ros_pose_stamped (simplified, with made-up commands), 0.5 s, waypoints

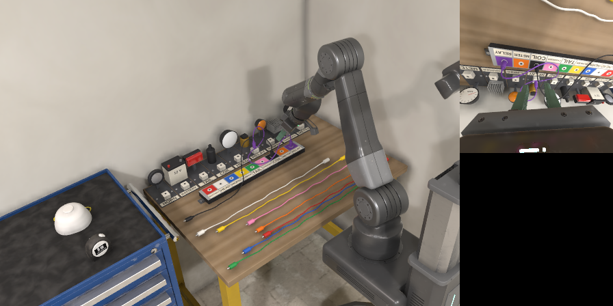R 625 -106 148, 52 15 -84, -27 96 1, 32. Base. Camera -547 873 1205, 68 -42 -59, -58 -81 -9
pose: {position: {x: 0.6245, y: -0.1058, z: 0.1484}, orientation: {x: -0.132, y: 0.951, z: 0.042, w: 0.277}}
gripper: {position: 0.0318}
base: {forward: 0.0000, left: 0.0000, turn_left: 0.000}

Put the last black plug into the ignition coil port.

pose: {position: {x: 0.6051, y: -0.0389, z: 0.2005}, orientation: {x: 0.019, y: 0.985, z: -0.003, w: 0.171}}
base: {forward: 0.0001, left: 0.0000, turn_left: 0.000}
